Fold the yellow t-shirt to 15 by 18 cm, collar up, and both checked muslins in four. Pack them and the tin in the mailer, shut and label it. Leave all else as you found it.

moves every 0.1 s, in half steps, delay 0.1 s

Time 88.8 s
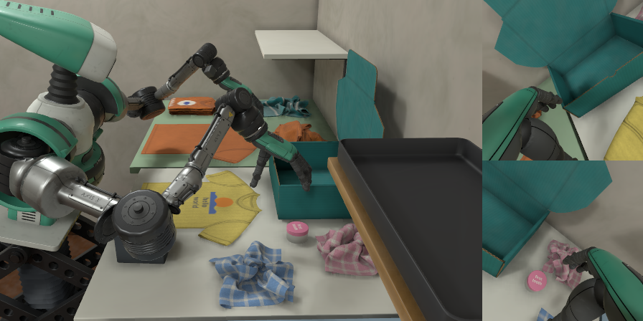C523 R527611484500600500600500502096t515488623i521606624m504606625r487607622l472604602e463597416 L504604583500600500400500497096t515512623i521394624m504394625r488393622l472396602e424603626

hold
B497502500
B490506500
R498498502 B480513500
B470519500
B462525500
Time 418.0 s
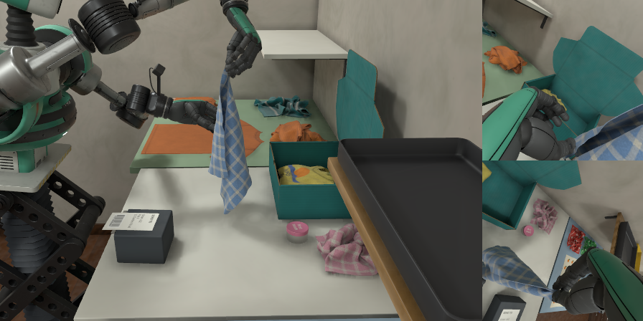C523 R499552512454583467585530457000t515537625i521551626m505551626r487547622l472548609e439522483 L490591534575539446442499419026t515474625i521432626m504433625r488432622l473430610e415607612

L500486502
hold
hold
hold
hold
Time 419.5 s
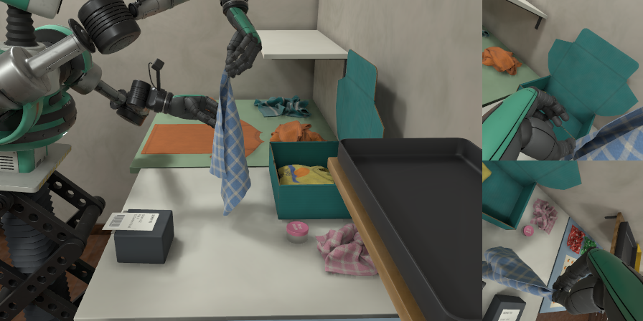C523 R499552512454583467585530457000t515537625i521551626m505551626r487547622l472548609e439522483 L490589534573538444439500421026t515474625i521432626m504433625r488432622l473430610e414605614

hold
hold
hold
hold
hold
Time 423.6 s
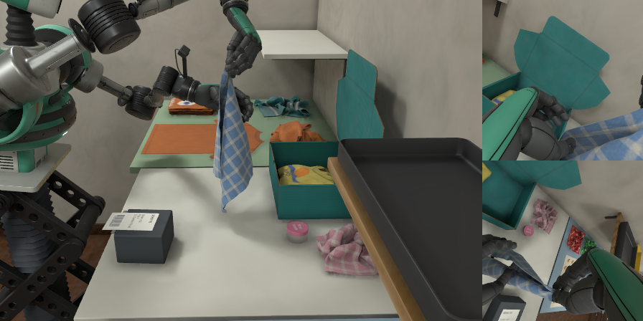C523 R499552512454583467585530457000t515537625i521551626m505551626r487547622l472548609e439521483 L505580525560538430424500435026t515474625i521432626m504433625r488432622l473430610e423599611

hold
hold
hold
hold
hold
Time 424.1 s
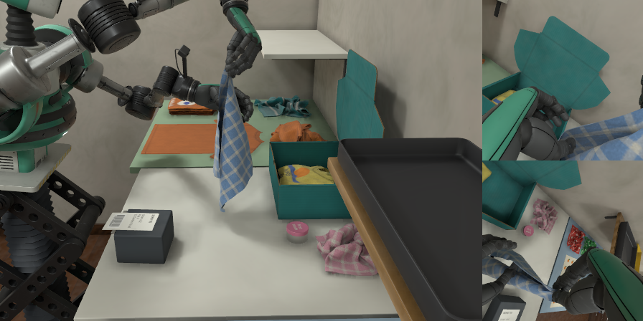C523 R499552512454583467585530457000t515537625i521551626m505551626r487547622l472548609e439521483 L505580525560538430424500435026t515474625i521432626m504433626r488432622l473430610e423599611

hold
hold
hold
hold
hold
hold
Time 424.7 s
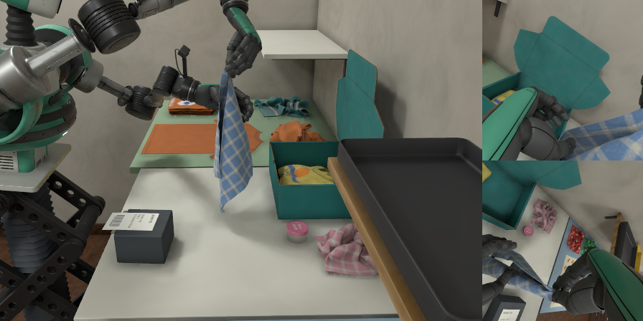C523 R499552512454583467585530457000t515537625i521551626m505551626r487547622l472548609e439521483 L505580525560538430424500435026t515474625i521432626m504433625r488432622l473430610e423599611

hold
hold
L500506502
L499512506
L498520510
L498526510
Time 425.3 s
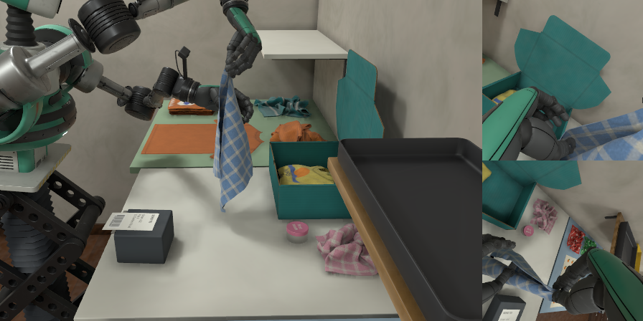C523 R499552512454583467585530457000t515537625i521551626m505551626r487547622l472548609e439521483 L505582525560538430424500435026t515474625i521432626m504433625r488432622l473430610e422600611

L500530510
L500530510e485506515
L498530510498502498500e484504519
L498530508498506498500
L498530508498506498500
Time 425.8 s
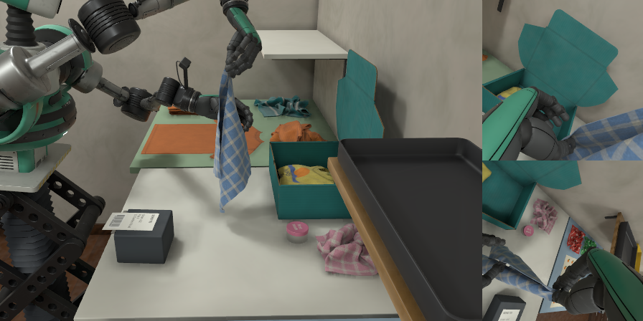C523 R499552512454583468585530457000t515537625i521551626m505551626r487547622l472548609e439522483 L505589528560537429424500435026t515474625i521432626m504433625r488432622l473430610e418602615

L500530508498506500500
L498528508496506499500
L499526506
L499520504498504498500
L500514502
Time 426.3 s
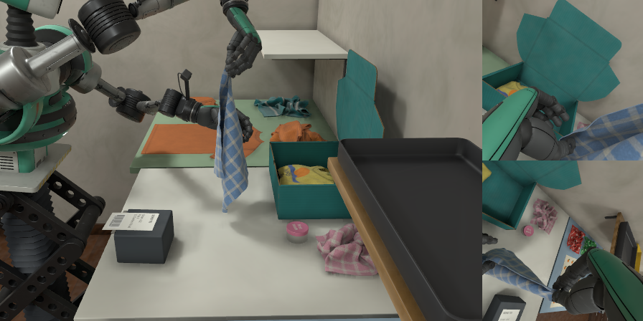C523 R499552512454583467585530457000t515537625i521551626m505551626r487547622l472548609e439522483 L505597530556535425420499440026t515474625i521432626m504433625r488432622l473430610e413604618

hold
hold
hold
hold
hold
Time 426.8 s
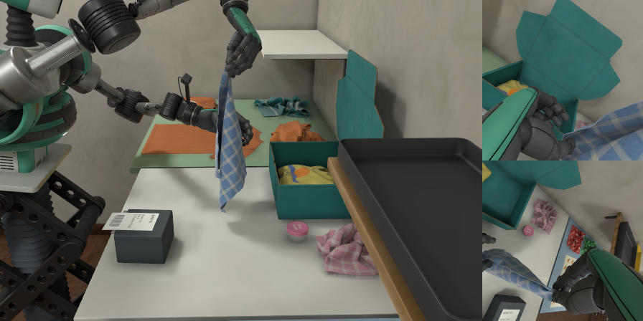C523 R499552512454583467585530457000t515537625i521551626m505551626r487547622l472548609e439522483 L505599530556535425420500441026t515474625i521432626m504433625r488432622l473430610e412604619

hold
hold
hold
hold
hold
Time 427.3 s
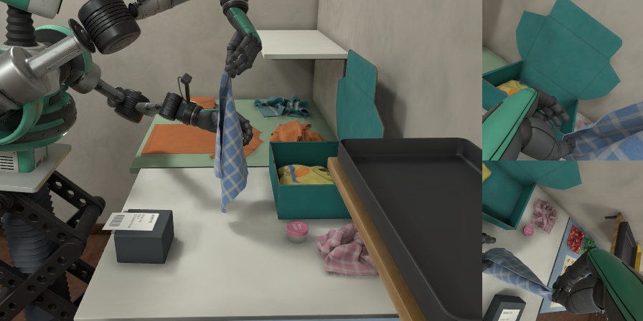C523 R499552512454583467585530457000t515537625i521551626m505551626r487547622l472548609e439522483 L505599530556535425420500441026t515474625i521432626m504433625r488432622l473430610e412604619

hold
hold
hold
hold
hold
hold
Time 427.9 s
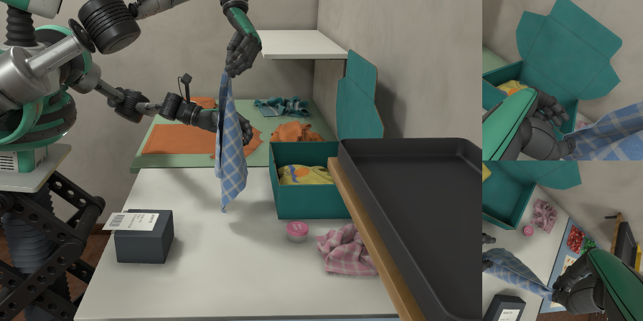C523 R499552512454583467585530457000t515537625i521551626m505551626r487547622l472548609e439522483 L505599530556535425420500441026t515474625i521432626m504433625r488432622l473430610e412604619

hold
hold
L500508500
L500516500
L500520500
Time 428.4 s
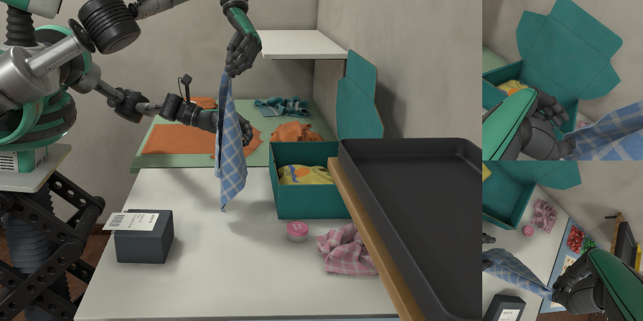C523 R499552512454583467585530457000t515537625i521551626m505551626r487547622l472548609e439522483 L505600530556535424420500441026t515474625i521432626m504433625r488432622l473430610e411604619

L502520500
L502520500
L502518500e498500502
L500510500
hold
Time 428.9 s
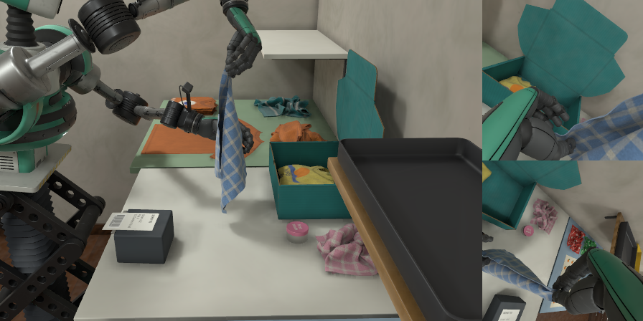C523 R499552512454583467585530457000t515537625i521551626m505551626r487547622l472548609e439522483 L505605530556535425420500441026t515474625i521432626m504433626r488432622l473430610e410606618

hold
hold
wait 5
L500502500
L500508500
L500514500
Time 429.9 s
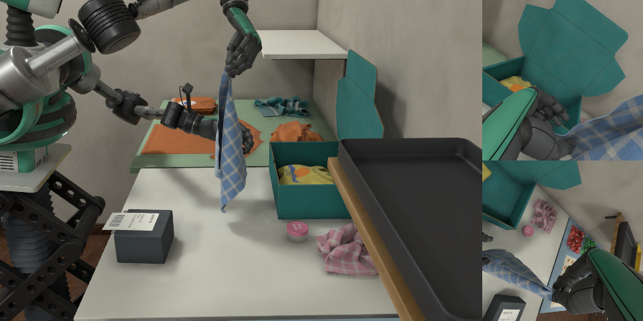C523 R499552512454583467585530457000t515537625i521551626m505551626r487547622l472548609e439522483 L505605530556535425420500441026t515474625i521432626m504433625r488432622l473430610e410606619

L500518500
L500520502
L500520502
L500518500
L500510500
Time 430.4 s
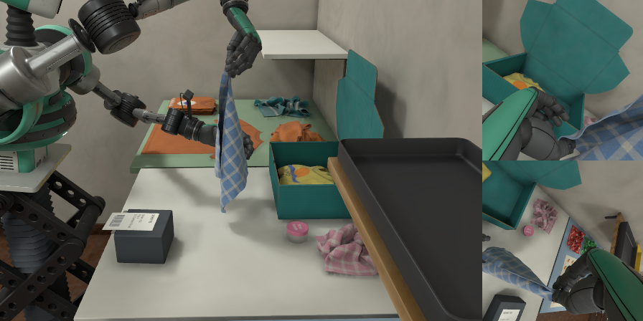C523 R499552512454583467585530457000t515537625i521551626m505551626r487547622l472548609e439522483 L505610530556535425420500441026t515474625i521432626m504433626r488432622l473430610e408607618

L500504500
hold
hold
hold
hold
hold
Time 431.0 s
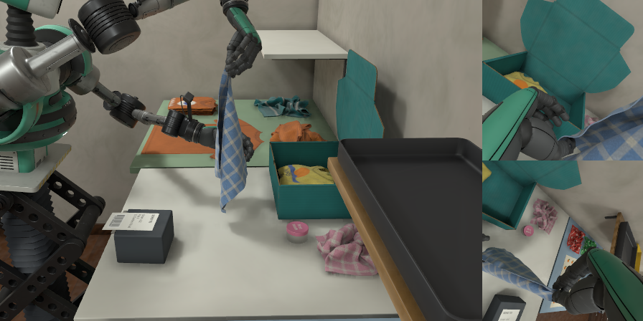C523 R499552512454583467585530457000t515537625i521551626m505551626r487547622l472548609e439522483 L505611530556535424420500441026t515474625i521432626m504433625r488432622l473430610e408608618

Lt500497500i500503500m500502500r500502500l500502500
Lt500493500i500507500m500505500r500505500l500505500
Lm500505500l500506500
Lt500494500i500507500m500506500r500505500l500506500
Lt500495500i500507500m500506500r500505500l500506500
Lt500495500i500507500m500506500r500505500l500506500
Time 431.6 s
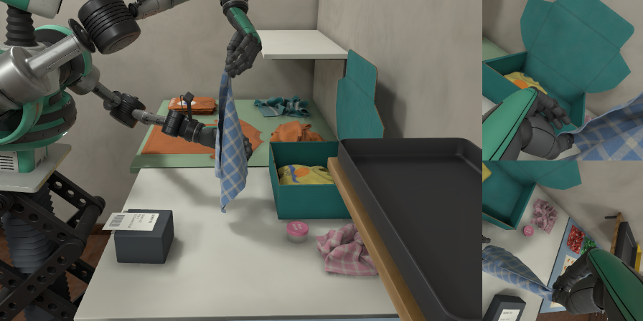C523 R499552512454583467585530457000t515537625i521551626m505551626r487547622l472548609e439522483 L505611530556535424420500441013t515467625i521439626m504438626r488437622l472436610e408608618

Lt500495500i500507500m500506500r500505500l500506500
Lt500495500i500507499m500506500r500505500l500506500
Lt500495500i500508499m500506500r500505500l500506500
Lt500494500m500506500r500505500l500506500
Lt500492499m500506499r500505500l500506499
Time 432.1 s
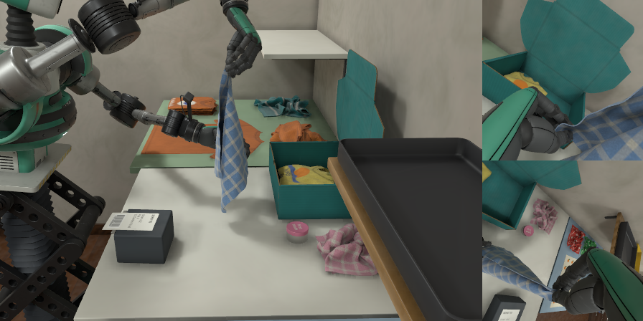C523 R499552512454583467585530457000t515537625i521551626m505551626r487547622l472548609e439522483 L505611530556535424420500441000t515462625i522448626m504448626r488446622l472446610e408608618

Lt500491498m500502499r500506500
Lt503477491i498513495m500506497r500505500
Lt505464482i497520491m501510495
Lt507458476i497524488m501512493
hold
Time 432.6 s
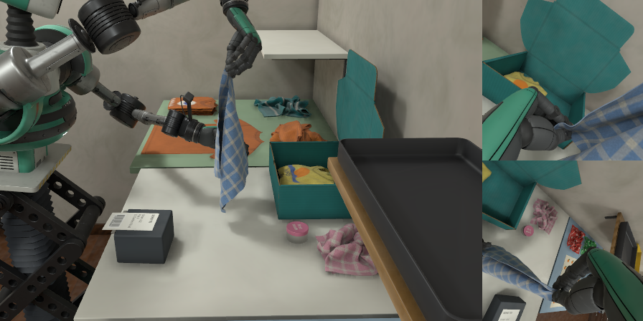C523 R499552512454583467585530457000t515537625i521551626m505551626r487547622l472548609e439522483 L505611530556535424420500441000t513459625i521450626m504451626r488452622l472451609e408608618

hold
hold
hold
hold
hold
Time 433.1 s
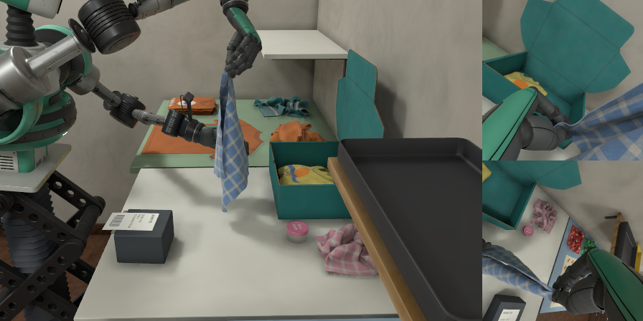C523 R499552512454583467585530457000t515537625i521551626m505551626r487547622l472548609e439522483 L505611530556535425420500441000t514459625i522450626m508451626r488453622l472451609e408608618

hold
hold
hold
hold
hold
hold
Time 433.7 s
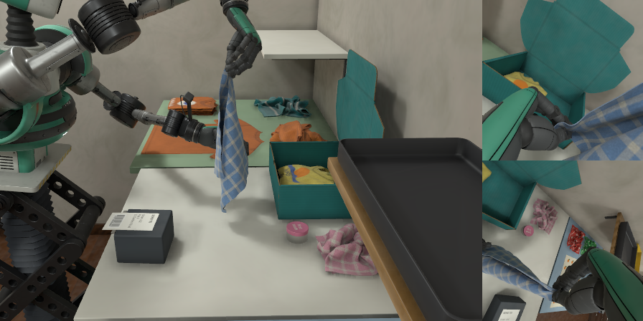C523 R499552512454583467585530457000t515537625i521551626m505551626r487547622l472548609e439522483 L505611530556535425420500441000t514459625i522450626m508451626r488453622l472451609e408608618

hold
hold
R498500500499496496500 L501498506502508500500
R498502500500492492500e495484475 L500498512504516501500
R496504497498488487500 L498494520508524500500
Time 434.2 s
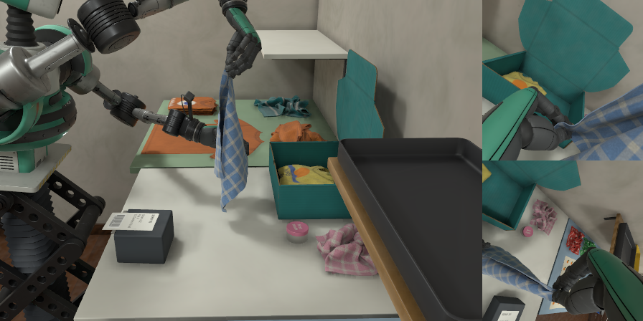C523 R499552512456583466586528458000t515537625i521551626m505551626r487547622l472548609e439521482 L506611531553535423417500444000t514459625i522450626m508451626r488453622l472451609e408607619

R494506497497486485500 L498492522513530498500
R493508497497484483500 L497488526513534498500
R493510495497484483500 L497486528512534500500
R493512493497484483500 L495484527512534500500e511412551
R493512493495484483500 L495480527512534500500
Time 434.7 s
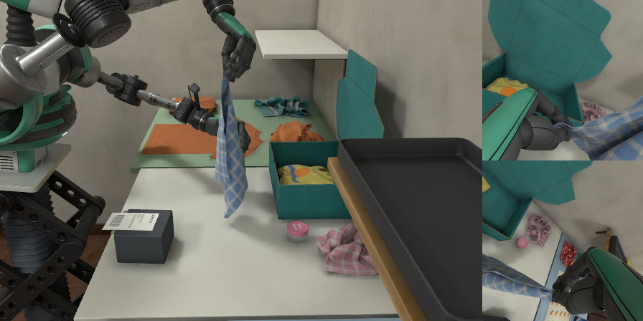C523 R499555511474587459594514470000t515537625i521551626m505551626r487547622l472548609e437517471 L504609537531543415405505468000t514458625i522450626m508451626r488453622l472451609e409593631

R493514493495484483500 L495480527512534500500
R493514493497484483500 L493480527512532500500
R495512493500486488500 L493480525510526500500e513404517
R495510493502488492500 L496482522510518500500e511420508
R495508493502490492500 L495486515510514500500e507434503
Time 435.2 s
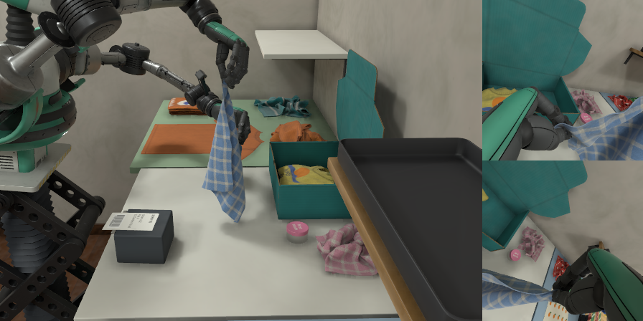C523 R498558509492589455599501483000t515537625i521551626m505551626r487547622l472548609e435514461 L502604544508552415400507495000t514458625i522450626m508451625r488453622l472451609e412568639

R496510491505488495500 L495480517515514499500e504446501
R496514487515484499500 L492468523523512496500e488458510
R495522483522480504500 L485456528532510494500
R492526478524478505500e488520426 L482450529536508495500
R492524478524478505500e483520428 L483444527534508494500
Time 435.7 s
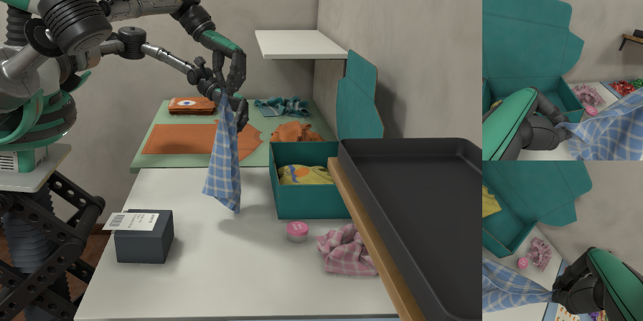C523 R497563506499593464600500498000t515538625i521551626m505551626r487547622l472548609e434516450 L500597551503567426401510506000t514458625i522450626m508451625r488453622l472451609e411555641

R490524480524478505500 L481446525534508494500
R489524484526480505500 L479450523534508494500
R488522488526482503500 L479454516535506497500
R484522487526484503500 L475456512535506499500
R480520488526484503500 L474458509537504499500
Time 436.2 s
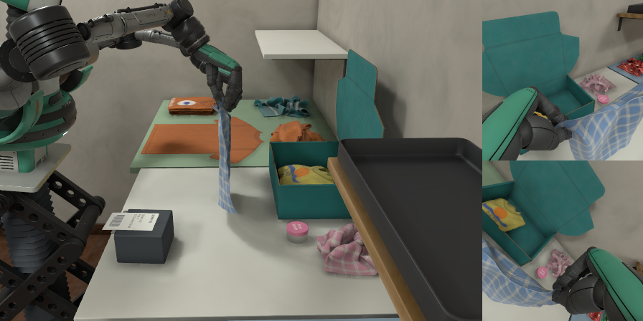C523 R495568503501599483599501514000t515538625i521551626m505550626r487547622l472548609e429523432 L495586557502585447402511514000t514458625i522449626m508451625r488453622l472451609e407547643

R478518488526486503500 L470460508535504501500
R478518490524488503500 L471464505533504500500
R479516492520490502500 L473470503527504499500
R485510495514490501500 L479478502520504500500
R490506498510494502500 L485486501514502501500
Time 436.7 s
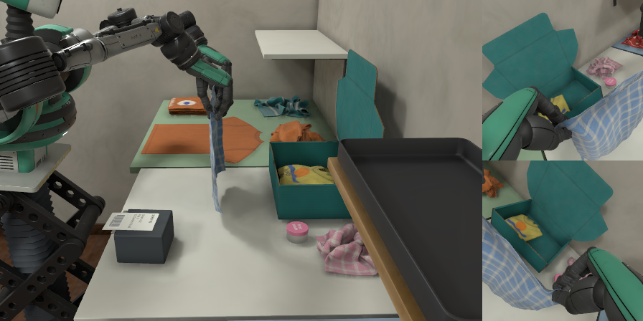C523 R489574501500600506596498527000t515538625i521551626m505550626r487547622l472548609e423533418 L487576560501597475402507520000t515458625i522449626m508451625r488453622l472451609e407540642

hold
R498502500
hold
hold
R500498500
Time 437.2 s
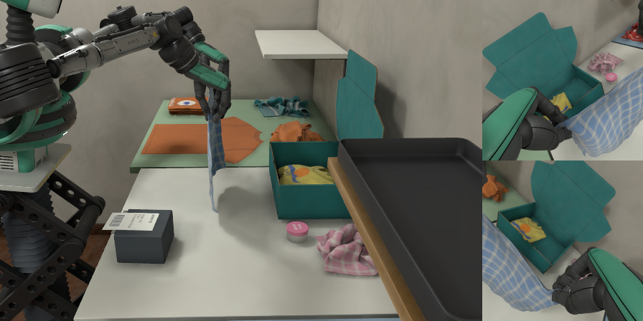C523 R488575501499600509596498529000t515538625i521551626m505550626r487547622l472548609e421535416 L486575560501598479402505521000t515458625i522449626m508451625r488453622l472451609e407539641

hold
hold
hold
R500500500500498498500
hold
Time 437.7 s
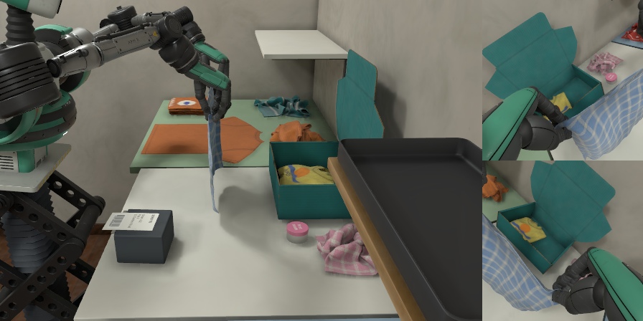C523 R488575501499600509596498529000t515538625i521551626m505550626r487547622l472548609e421535416 L486575560501598479402505521000t515458625i522449626m508451625r488453622l472451609e407539641

R498500500500500500500
hold
hold
R500498500
hold
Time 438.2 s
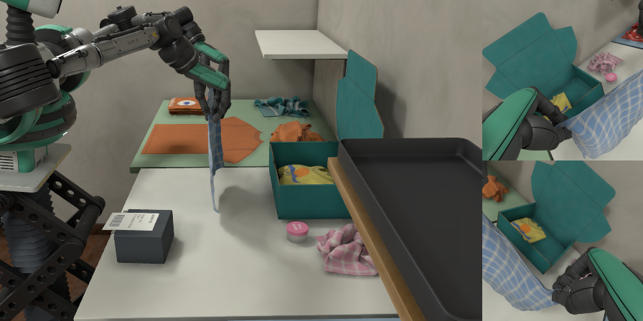C523 R488575501500600509596498529000t515538625i521551626m505550626r487547622l472548609e421535416 L486575560501598479402505521000t515458625i522449626m508451625r488453622l472451609e407539641

hold
hold
hold
hold
hold
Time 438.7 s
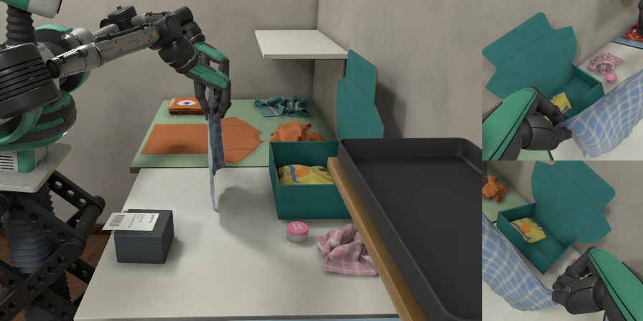C523 R488574501500600509596498529000t515538625i521551626m505550626r487547622l472548609e421535416 L486575560501598479402505521000t515458625i522449626m508451625r488453622l472451609e407539641

hold
hold
hold
hold
hold
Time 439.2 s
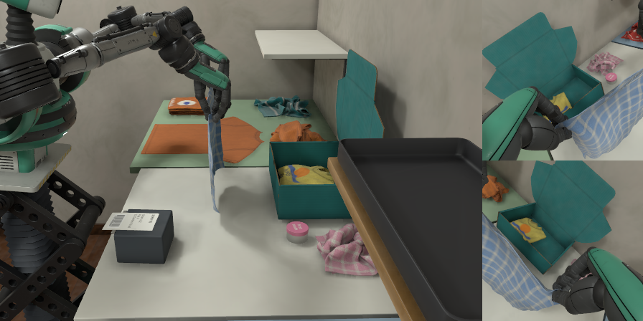C523 R488575501500600509596498529000t515538625i521551626m505550626r487547622l472548609e421535416 L486575560501598479402505521000t515458625i522449626m508451625r488453622l472451609e407539641

hold
hold
hold
hold
R490500508 L488500508502500500500e487492506
R478502518500502500500 L478500518502498500500e477498512
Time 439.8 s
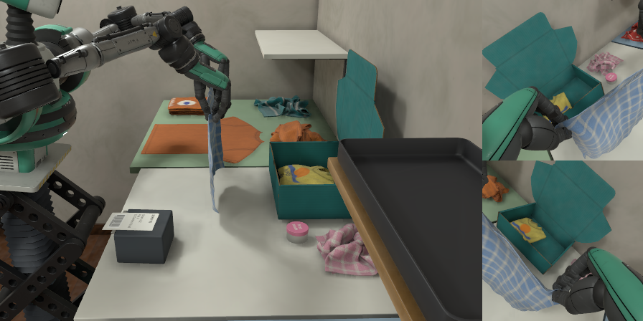C523 R488575501500600509596498529000t515538625i521551626m505550626r487547622l472548609e421535416 L486575560501598479402505521000t515458625i522449626m508451625r488453622l472451609e407539641

R466502528498504500500 L466500530502496500500
R457504534498506500500e505478515 L458504537502494502500
R453508534498508502500 L454508536504494503500
R452512529498508502500 L451512531504494503500
R449516521498506502500 L449516521504492501500
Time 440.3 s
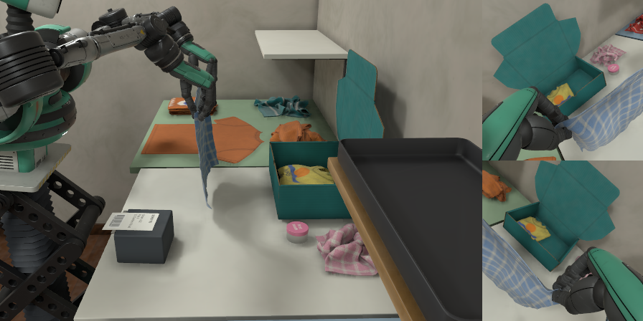C523 R480576508500600508597498525000t515538625i521551626m505550626r487547622l472548609e422531418 L477576567501598481402504517000t515458625i522449626m508451625r488453622l472451609e399541646

R449520511500506500500 L447520510
R451528503500504500500 L451526503502496502500
R457536500 L457534500
R484542499 L484542499
R512544500500500502500 L512544500
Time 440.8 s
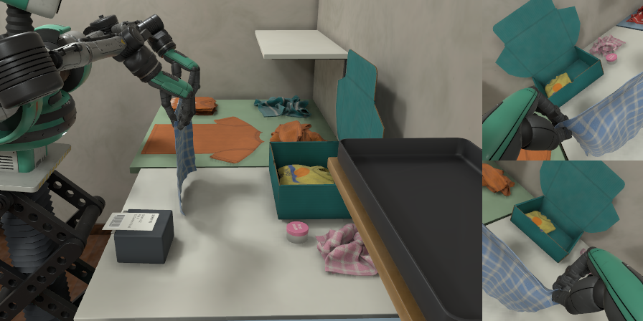C523 R466583511500600508598498521000t515538625i521551626m505550626r487547622l472548609e422531418 L464583570501598482401503513000t515458625i522449626m508452625r488453622l472451609e389547650

R536540501e515510509 L536538501
R549534501e516506513 L549534501
R553528502 L553530502e533490488
R550528504 L551528502
R551526502 L550524504
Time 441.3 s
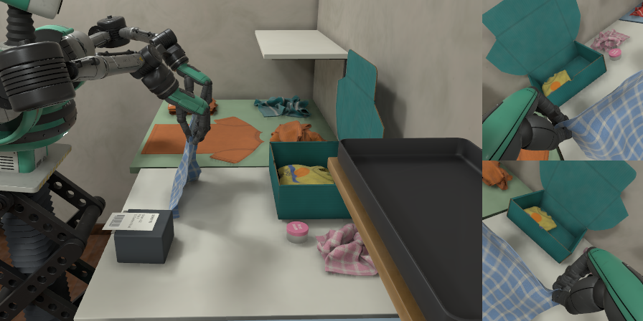C523 R477593511499600507598499521000t515538625i521551626m505550626r487547622l472548609e426534421 L474593570500598483401502513000t515458625i522449626m508451625r488453622l472451609e395547649

R553526502 L551526502
R553528502 L553528502
R551528502 L553530502
R551528502 L550530504
R550530504e519508520 L548530503
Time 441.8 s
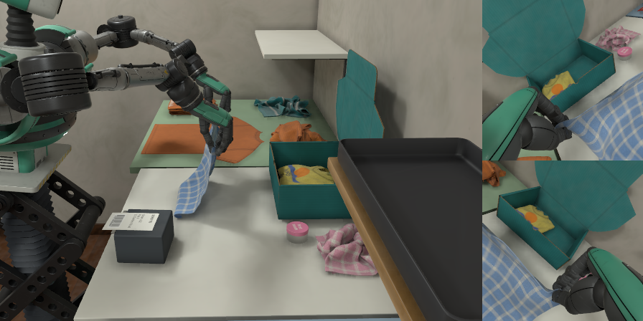C523 R490600512499600507598500521000t515538625i521551626m505550626r487547622l472548609e431538425 L488601571500598483401502513000t515458625i522449626m508451625r488453622l472451609e404546645

R548530503 L549530501
R548530503 L549532501
R549534501 L549534501e532504480
R546536503 L546534503e530504479
R542540502 L542538502e528508481
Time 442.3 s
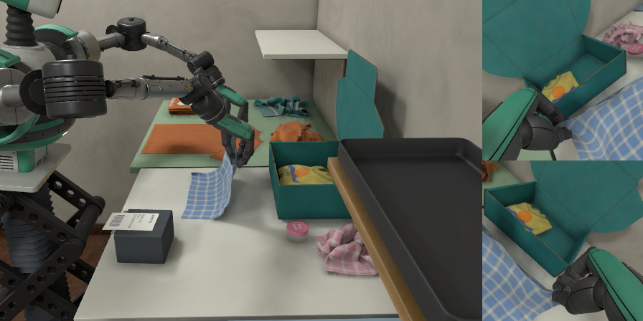C523 R503609512499600507598500521000t515538625i521551626m505550626r487547622l472548609e436542431 L501609572500599483401502513000t515458625i522449626m508451625r488453622l472451609e413547640

R540540502 L540540502e531512477
R535540501 L535540501e526514481
R530534502 L530534502e522510482
R520532500 L520532502
R516518501 L514520501
